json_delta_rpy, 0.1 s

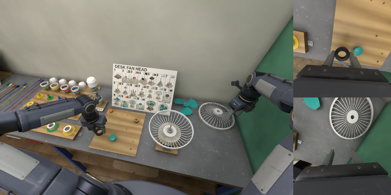R 536 -347 173, 0 0 -100, 49 -87 0, 52. L 361 345 77, 0 0 -100, 11 -99 0, 47. Base. Camera 52 17 712, 69 14 -71, 19 -98 0

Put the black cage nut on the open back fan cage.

{"left": {"position": {"x": 0.7, "y": -8.5, "z": 22.1}, "rotation": {"roll": 0.0, "pitch": -0.1, "yaw": 3.8}, "grip": 0.34}}
